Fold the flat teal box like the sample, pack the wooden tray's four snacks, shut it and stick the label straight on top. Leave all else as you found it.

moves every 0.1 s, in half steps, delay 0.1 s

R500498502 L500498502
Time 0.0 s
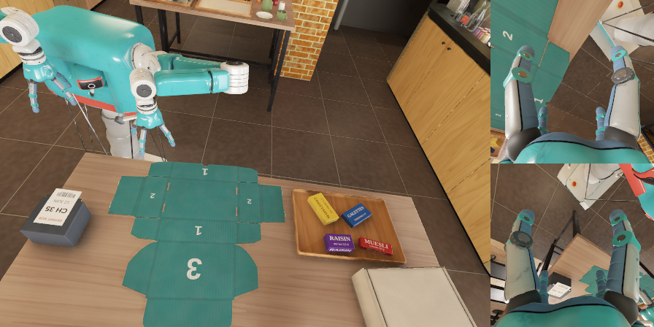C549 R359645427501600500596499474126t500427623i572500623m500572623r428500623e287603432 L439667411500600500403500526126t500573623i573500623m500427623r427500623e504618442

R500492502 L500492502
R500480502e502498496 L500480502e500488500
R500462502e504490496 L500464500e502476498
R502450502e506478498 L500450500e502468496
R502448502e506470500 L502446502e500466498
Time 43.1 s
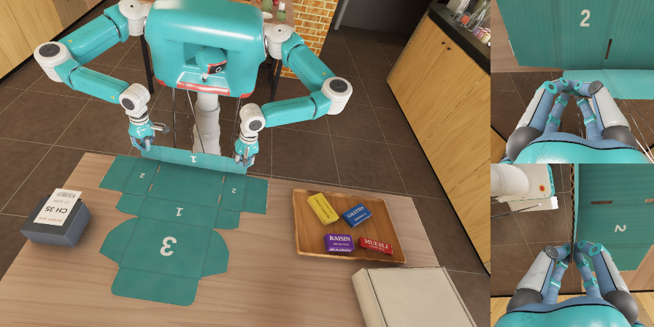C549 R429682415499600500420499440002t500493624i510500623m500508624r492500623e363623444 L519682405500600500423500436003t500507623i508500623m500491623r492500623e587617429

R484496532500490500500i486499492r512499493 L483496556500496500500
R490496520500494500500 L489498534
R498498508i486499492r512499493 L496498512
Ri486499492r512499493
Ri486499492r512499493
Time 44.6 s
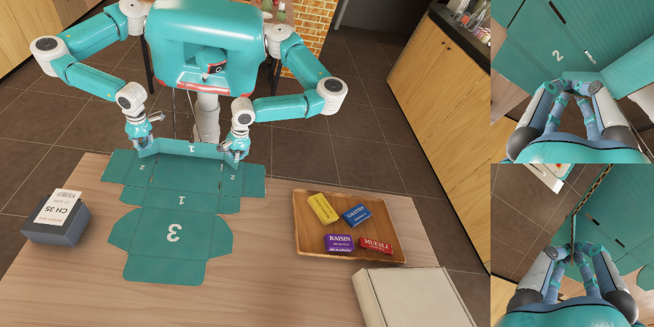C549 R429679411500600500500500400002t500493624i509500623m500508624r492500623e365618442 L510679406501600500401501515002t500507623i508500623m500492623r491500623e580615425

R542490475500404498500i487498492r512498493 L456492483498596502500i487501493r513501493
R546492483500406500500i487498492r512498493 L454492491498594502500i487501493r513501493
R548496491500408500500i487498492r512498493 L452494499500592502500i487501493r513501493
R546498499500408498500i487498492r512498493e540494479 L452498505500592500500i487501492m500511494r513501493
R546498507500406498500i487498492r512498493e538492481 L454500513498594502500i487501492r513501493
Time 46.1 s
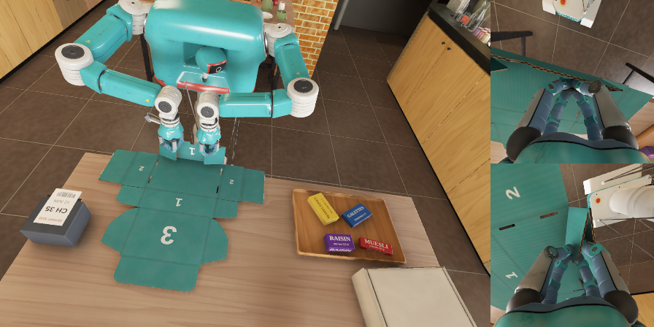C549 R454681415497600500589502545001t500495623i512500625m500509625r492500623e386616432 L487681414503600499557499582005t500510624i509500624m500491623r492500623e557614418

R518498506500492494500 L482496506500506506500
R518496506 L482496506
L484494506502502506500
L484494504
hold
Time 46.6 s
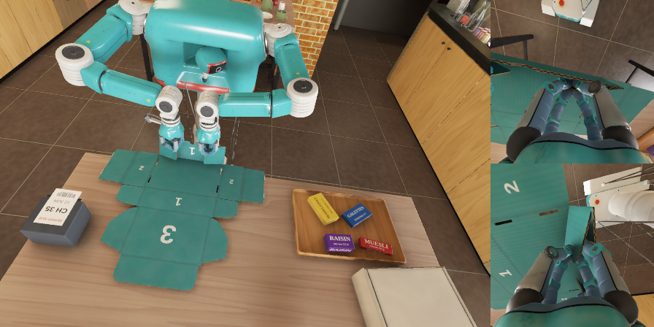C549 R454681415498600500588502547000t500496623i513500625m500509625r492500623e386616432 L486681414502600500560499580006t500510625i509500624m500491623r492500623e557614418

hold
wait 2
R516496502498502494500 L484494502500498504500
R510494492498522494500 L490492492500478504500
R502490482498546496500 L496488480500454506500
R488488472498570496500 L508486468502430506500
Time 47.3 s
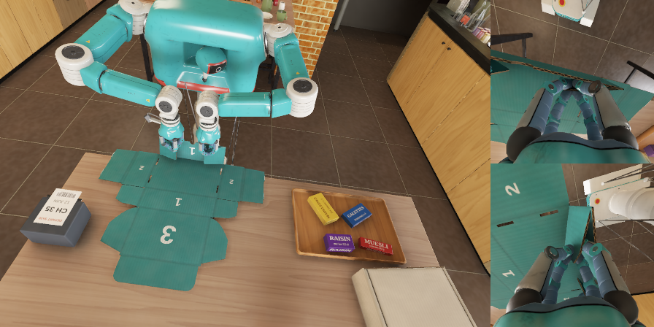C549 R454681414498600500593502537000t500495623i512500625m500509624r491500623e385616432 L487681413502600499551499586004t500509624i509500624m500491623r491500623e557614418

R475486466498586498500 L519486464502412504500
R464486469498594500500i488500494m500485491 L531488466502404500500
R458488475498596500500e470498510 L540488469502404500500
R458492483498590500500e466496513 L542492477500410500500e536492507
R460492491498580500500e470500512 L538494483500420500500
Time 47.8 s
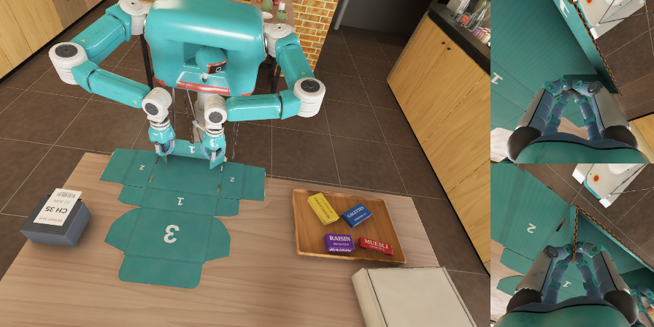C549 R446679407499600500595501468001t500494624i510500623m500508624r492500623e380616434 L493678405501600500482500598003t500508624i508500623m500492623r492500623e563614419

R468494496498564500500i490499494m499485491e472500512 L532494492500436500500
R474496500500548500500t500509495i492499496m499489494r510500495 L526496496500452500500t500493496i490500494m500510494r511500494
R482496502500536500500t500503498i497500498m500496498r503500498 L520496498500464500500t500498499i497500498m500503498r504500498
R486498502500526500500t500499500i501500500m500501500r499500500 L514496502500474500500t500501500i501500500m500499500r499500500
R492498502500514500500t500498500i502500500m500502500r498500500 L506498502500486500500t500502500i502500500m500498500r498500500
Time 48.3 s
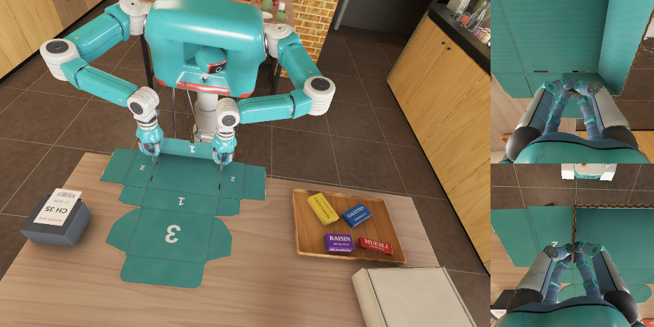C549 R438678405500600500565500424002t500494624i510500623m500509624r492500623e373616436 L500678402500600500434500575003t500508624i508500623m500492623r491500623e570613421

Rt500497500i503500500m500503500r497500500 L502498502t500503500i503500500m500497500r497500500
Rt500496500i504500500m500504500r496500500 Lt500504500i504500500m500496500r496500500
Rt500486499i512500500m500512499r487500500 Lt500512499i513500499m500487499r488500499
Rt500480498i516500500m500518498r482500500 Lt500516499i519500499m500483500r480500498
Rt500485499i512500500m500514499r487500500 Lt500513499i514500500m500487500r486500499
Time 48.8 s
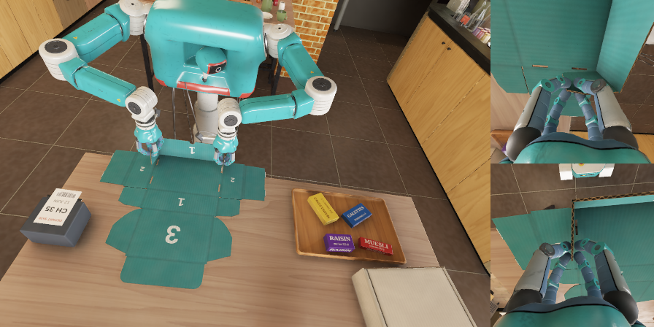C549 R437678405500600500560500420013t500487624i515500624m500514624r487500623e373616437 L501678402500600500429500571014t500514624i513500623m500486623r486500623e571613421

Rt500493500m500508500 Lr492500501
Li502500501r499500501
Rt500501500
R498492500 L500494500500498500500
R490468490500500498500 L496474494500492500500
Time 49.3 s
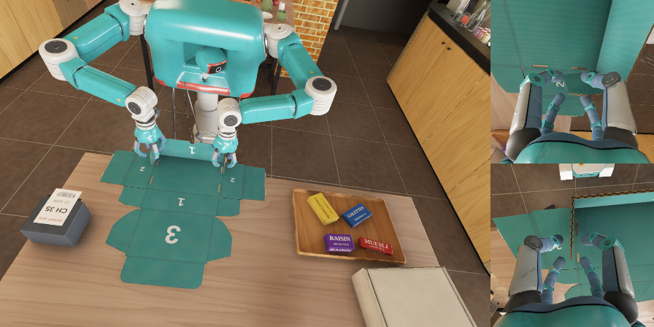C549 R437678405500600500560500420040t500473623i527500624m500527623r474500623e373616437 L501678402500600500429500570040t500527623i527500623m500474623r473500623e571613421

R480446474500498494500 L490456486500482500500t500501500i501500500m500499500r499500500
R461462449498494488500 L482460474500468500500
R445492429498494484500r499500500 L475474462500456500500t500502500i502500500m500498500r498500500
R445508427500502484500 L469490452502446500500m500498500r498500500
R457512439502510486500t500499500m500501500 L467500448502442500500t500503500i503500500m500497500r497500500
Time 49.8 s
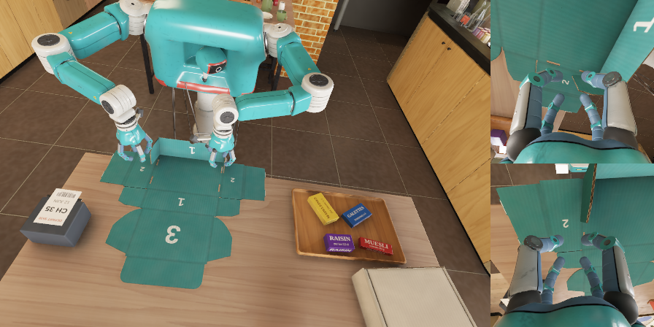C549 R428671393509600499562494421040t500474623i527500624m500527623r474500623e368614439 L497670395500600500412500548042t500528623i528500623m500472623r472500623e567610420

R473512454502522488500r499500500 L469504448500440500500t500502500r498500500
R483514464504530492500t500498500i501500500r499500500 L469504450500440500500
R488514470506536494500m500501500r499500500 L471510452500442500500
R490516472506538494500t500498500i502500500m500502500r498500500 L475518454500444500500
R490516472506536492500t500499500 L477522456498448498500
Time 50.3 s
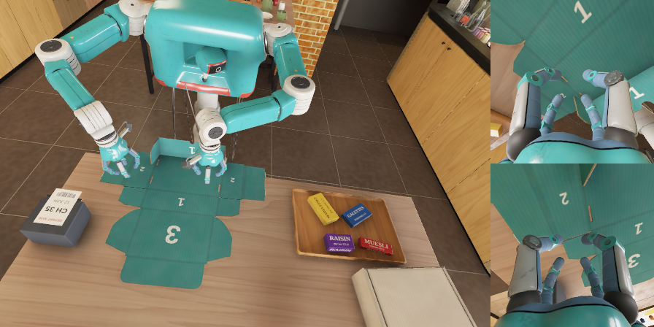C549 R422676380519598500536493407043t500472623i528500624m500528624r472500623e369619439 L488674379500600501401500489047t500530623i530500624m500470623r470500623e550613417

R490514472508536492500t500499500i502500500r498500500e514506494 L477524458498450498500
R490514472508538494500t500499500 L479528458500450500500
R490514470506538494500i502500500m500501500 L481532460500450500500
R490516472506536494500t500499500r499500500 L481532460500450500500
R490514474506534494500 L479528462498454500500
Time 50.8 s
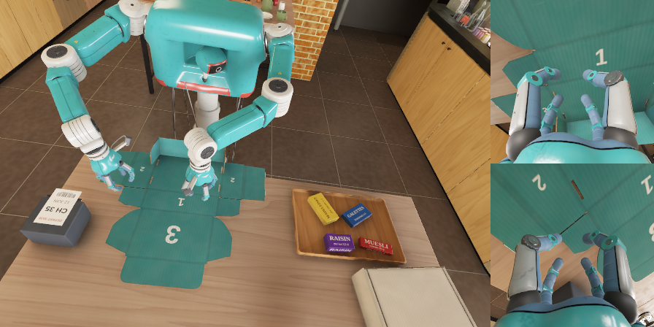C549 R419681372525597499505497400046t500470623i530500624m500530624r470500623e373621438 L483681369501600501414501449047t500530623i530500624m500470623r470500623e537616418

R496506486504522496500 L488514478498472500500
R498500496 L498502494498490500500
hold
hold
R508522502498498500500 L506522508500498500500
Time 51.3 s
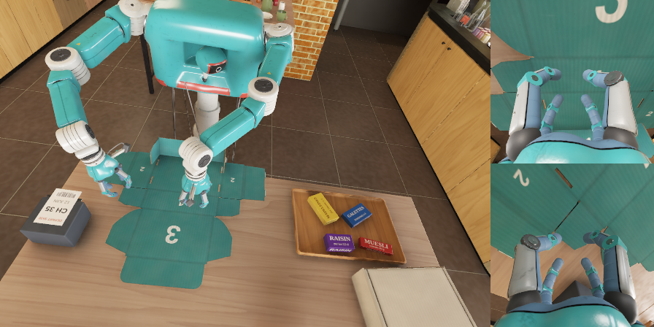C549 R418682369527596498492500400047t500470623i531500624m500530624r470500623e375622437 L481684365500600500425500434047t500530623i530500624m500470623r470500623e527619420

R514542502498496500500 L510544514
R514540502 L510544512500498500500
R508524502 L506530506
R504516502 L500524504
R504512502 L500522504
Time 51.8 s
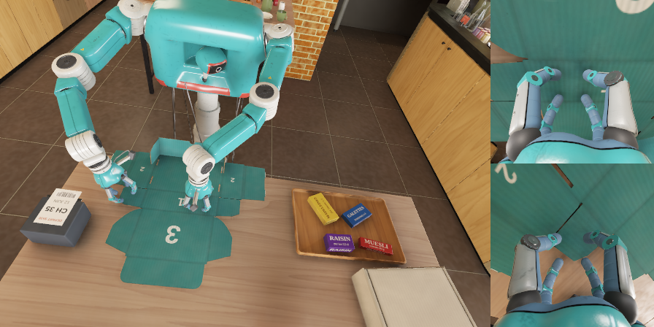C549 R421691369527596498494499400047t500470623i531500624m500530624r470500623e378627437 L483693366500600500426500433047t500530623i530500623m500470623r470500623e529623421

R510508500 L500522504
R514506498 Lr499500500
R516506498
R514504498r498500501 Li501500501m500499502r499500501
R512504500r498500502
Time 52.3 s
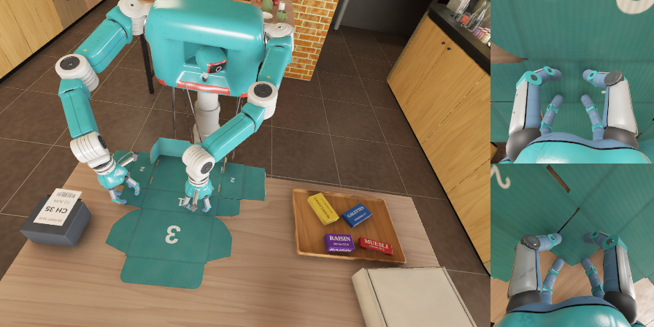C549 R423692369527596497494499400047t500470623i531500624m500530624r470500622e381628436 L483693366501600499426500433047t500530623i530500622m500470622r470500622e528624421

hold
R506506500r499500502
Lt500501500
R506506500502500496500r500500501 Lm500499502
R506500500500500482500r500500502 Li501500502
R506494500500500468500 Lr499500502
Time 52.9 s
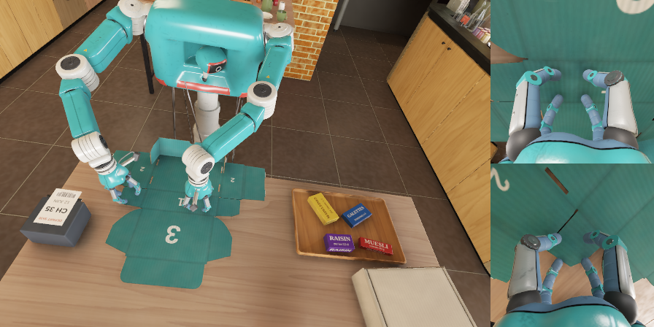C549 R424691369527596497493499400047t500470623i531500624m500530624r468500623e381628436 L483693366501600499426500433047t500531623i530500622m500470622r470500623e527624421

R502488500499498460500r503500501
R500484500497498460500 L500522504i502500502m500499502
R500480500497500462500r507500500 Lr498500501
R502474500497500464500r509500499 Lt500499500m500498502
R508464500498500470500r511500498
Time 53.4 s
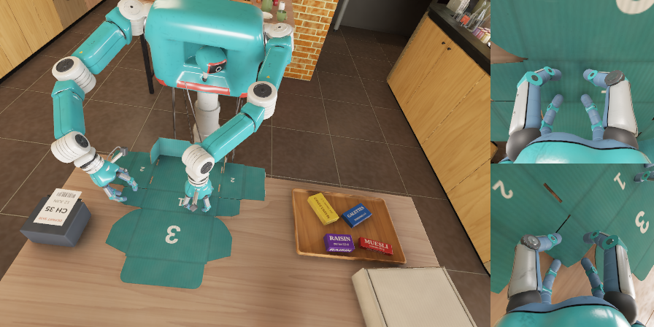C549 R423688369554584496494499400047t500470623i531500624m500530624r462500625e374633440 L483693366501600499426500433048t500531623i530500623m500470623r470500623e527624421

R516458498500500476500r513500497e490498504
R530454498500498482500r516500496e496490498
R542454497500498488500r519500496 Lr497500501
R554460497r522500495 Li503500501
R564470497r522500495
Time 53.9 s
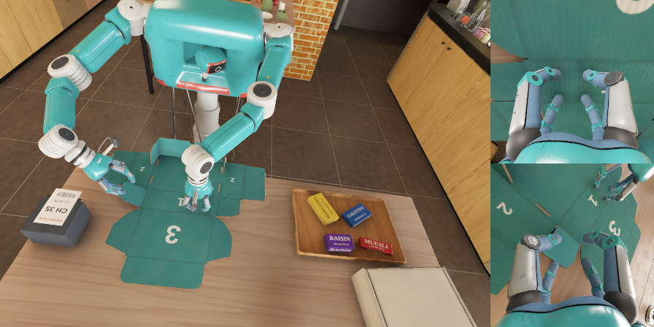C549 R426676369567574495493499400047t500470623i531500624m500530624r463500623e372630441 L483693366502600499426501433047t500530623i530500623m500470623r470500623e527624421

R566484495500498498500r513500498
R560490495500500506500r503500501 Lm500497502
R558498495500500514500r498500502
R560506495502500520500r495500502
R558518495502500526500r492500503
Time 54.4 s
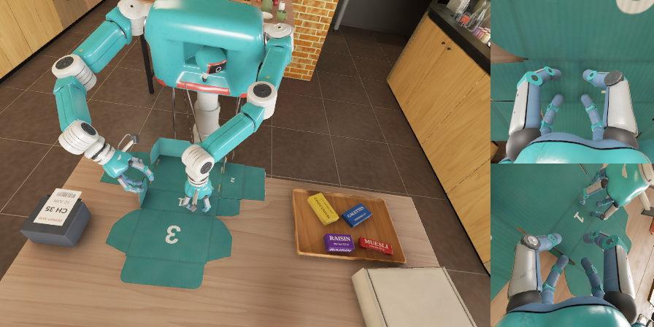C549 R443673368562578496494499400047t500470623i531500624m500530624r482500620e381628436 L483693366501600500426501433047t500530623i530500623m500470623r470500623e527624421

R554528495502500528500r490500503 Lr496500501
R546536495502500528500r488500504
R538542495502500524500r489500503 Li504500501
R526542496500500514500r492500502
R516538498r494500501 Li504500502m500496502
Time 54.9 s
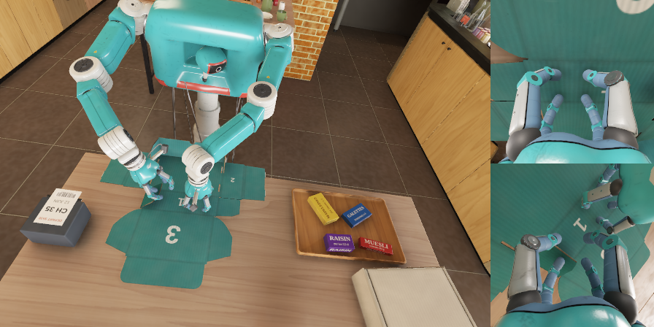C549 R455682368542591497494500400047t500470623i531500624m500530624r471500623e397626431 L483693366501600500426501433047t500530623i530500623m500470623r470500623e527624421

R506530498
R504520498
R502510498
Lr495500501
Rr499500500
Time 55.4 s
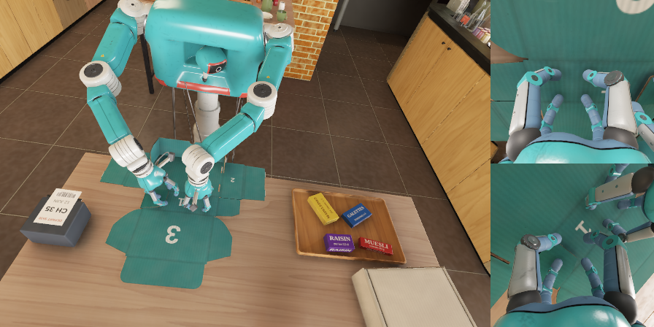C549 R456688367541591497494499400047t500470623i531500624m500530624r468500623e399629432 L483693366501600499426500433047t500530623i530500623m500470623r470500623e527624421

R500500498
R492480500e484486498
R482456500r499500501e468474498 Li505500501m500495502
R468442500e456470501
R456440503r501500500
R442446503502500506500 Li505500502
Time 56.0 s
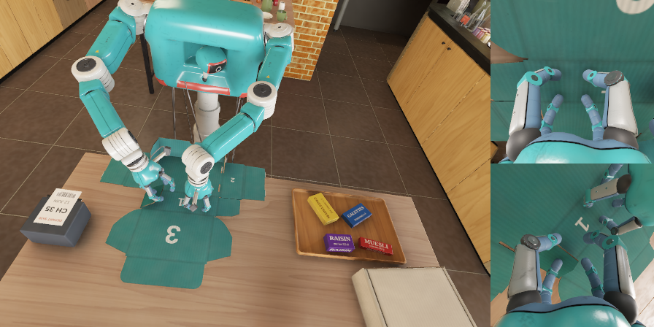C549 R451679368542591497494499400047t500470623i531500624m500530624r467500624e390623432 L483693366501600499426501433047t500530623i530500623m500470623r469500623e527624421

R440454503502500510500r502500499
R460474501500500508500
R486492500
Rr501500500
R500500498
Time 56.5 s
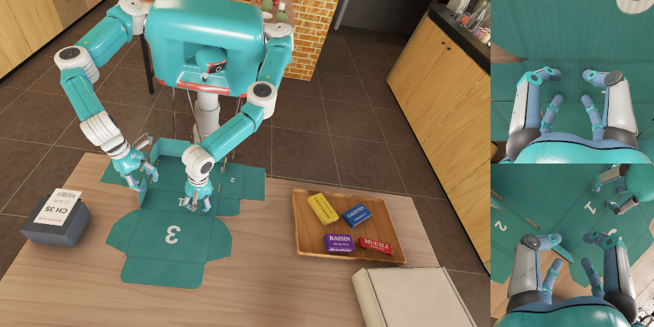C549 R441671369537593497494499400047t500470623i531500624m500530624r469500623e385619432 L483693366501600499426501433047t500530623i530500623m500470623r469500623e527624421

Li506500502
hold
Lm500494502
R472494500 L500512508
R430486505502500504500t500499500m500501499 L500498514
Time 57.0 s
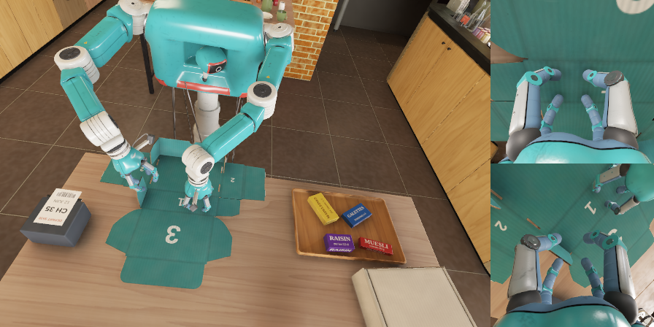C549 R441671369537593497494499400047t500470623i531500624m500530624r469500623e383619433 L483693366501600499426500433047t500530623i530500623m500470623r469500623e528624421

R410486519t500498500i501500499m500502499r498500500 L500484518m500494502
R421492537500500502500t500499500m500501500r499500500 L502470518r501500500
R441502555t500496500i504500500m500504500r496500500e421500545 L502466522i498500499m500502499r503500499
R455510567500500498500t500499500i501500500m500501500r499500500e423500549 L502474530i496500498m500505498r504500499
R461516575500500496500t500495500i506500500m500506500r495500500 L503484538i495500498
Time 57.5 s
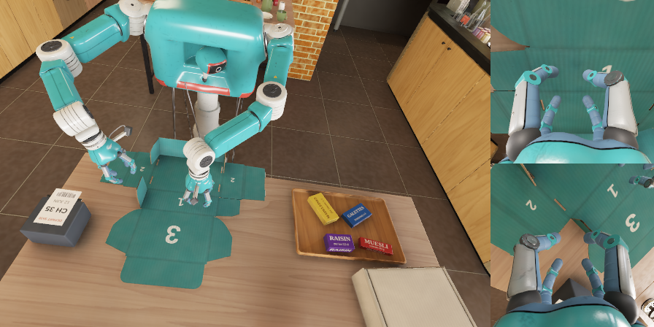C549 R422670375535594497494499400050t500468623i532500623m500532623r468500623e367618440 L483689370500600500426500433052t500530623i535500625m500465625r467500624e535621419

R463516577500500494500t500499500i501500500m500501500r499500500 L503490546i497500499
R465516579500500494500t500494500i507500500m500507500r493500500 L503492550
R465516579500500494500t500498500i501500500m500502500r498500500 L503492550
R465516577500500494500t500493500i507500500m500507500r493500500 L503494548
R463516575t500498500i502500500m500502500r499500500 L503494548
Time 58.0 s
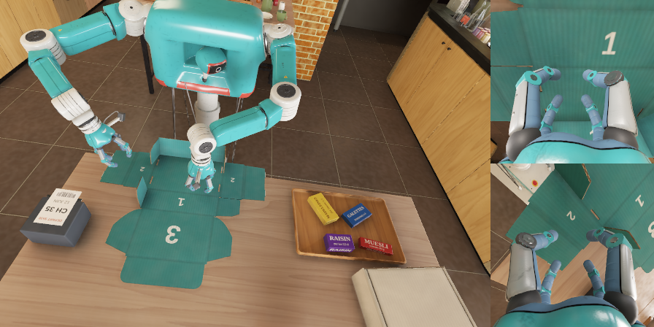C549 R411675397540592496493499400061t500462623i537500623m500537623r463500623e346619460 L483686383500600499426500433048t500530623i531500623m500469623r469500623e547619418

R463516575500500496500t500493500i508500500m500508500r493500500 L503494548
R465516577500498494500m500506500 L503494548
R475510556i505500500 L503496536
R488504526502500498500r497500500
L502498502
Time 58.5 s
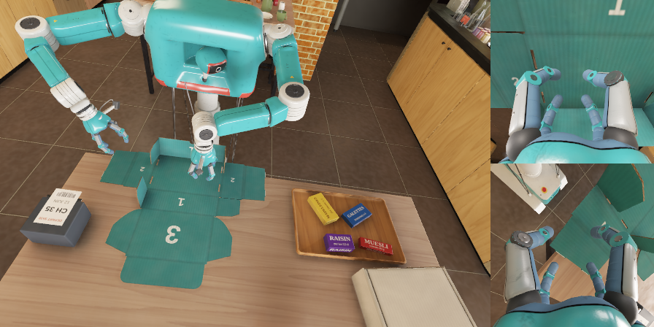C549 R403679415543590496494499400076t500455623i544500623m500544623r456500623e337618474 L484685394500600499426500433048t500530623i531500623m500469623r469500623e552619418

hold
hold
R498506504500500494500e498500504 L500506504
R494520504498500482500 L500522504
R490530506498500474500 L500528504
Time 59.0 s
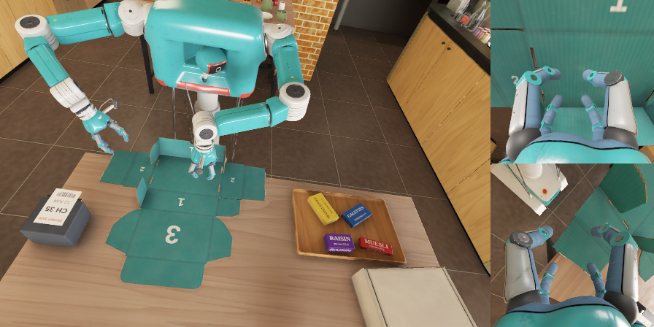C549 R402681415547588497494500400077t500455623i545500623m500545623r455500623e336619475 L484687394500600499426500433048t500530623i531500623m500469623r469500623e552620418

R486534506498500474500 L500524502
R490530506498500476500 L500520502
R494526504498500478500 L500516502
R498522502498500480500 L502514502
R498518502498500482500 L502514502
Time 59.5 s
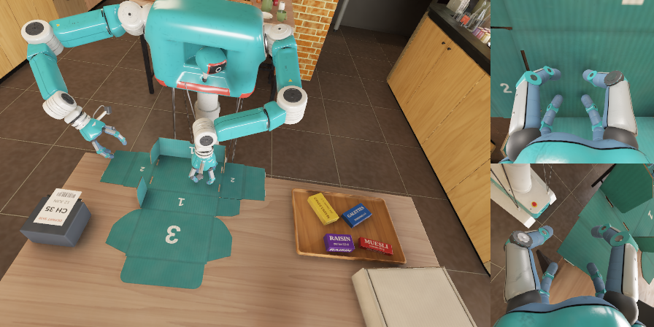C549 R400689416565576496494499400077t500455623i545500623m500545623r455500623e336627481 L484693394500600499426500433048t500530623i531500623m500469623r469500623e551623419

R500510502500500488500 L502514502
hold
L502512502502500500500i499500501m500501501
hold
hold
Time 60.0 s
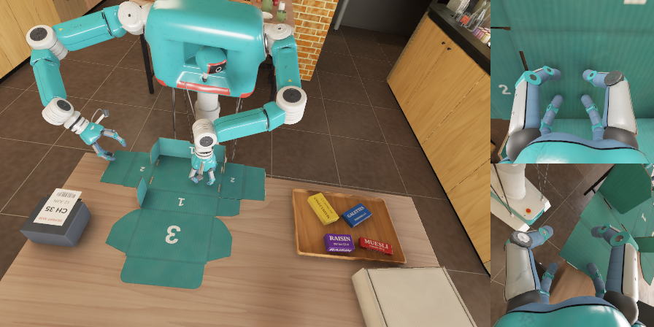C549 R400691416570571495494499400077t500455623i545500623m500545623r455500623e336630482 L484693394500600499426500433048t500530623i531500622m500469622r469500623e551623419

Lm500501501
hold
R500500498 Li499500502r500500501
Lm500501502
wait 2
Lm500501501
R504498500
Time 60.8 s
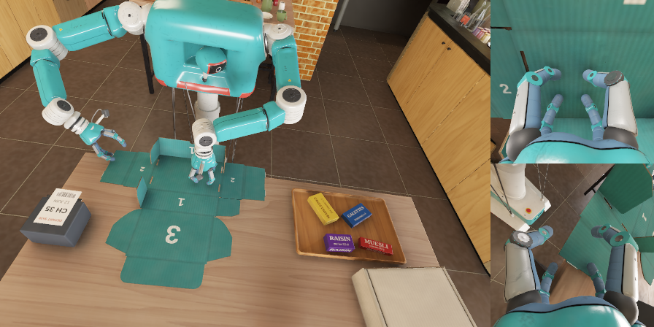C549 R400691416570571495494499400077t500455623i545500623m500545623r455500623e336630481 L484693394501600499426500433047t500530623i531500624m500469624r469500624e550623419

R516496498500500498500 Lr500500499
R528496498500500496500 Lm500501500
R532494498
R530490498 Li499500500
R518478498
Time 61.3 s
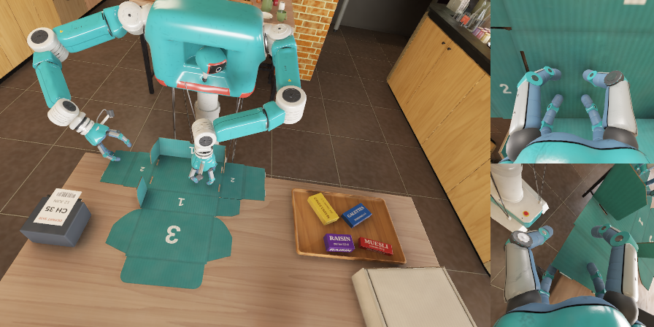C549 R407690415572570495494499400077t500455623i545500623m500545623r455500623e337631479 L484693394501600499426500433047t500530623i530500623m500469623r470500623e550623419

R508464500500500502500
R504450500500500504500
R508442500500500506500e494460492
R514436498
R522430498500500502500
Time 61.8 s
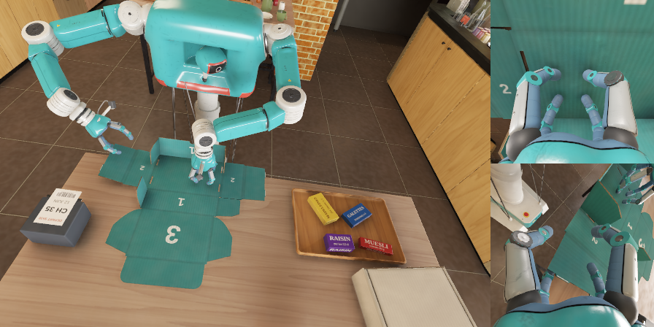C549 R409677415569572495494499400077t500455623i545500623m500545623r454500623e336623478 L484693394501600499426500433047t500530623i531500623m500469623r470500623e550623419

R530426498
R540426497
R552428497r502500500
R564436495500500502500r503500500
R574446495500500506500
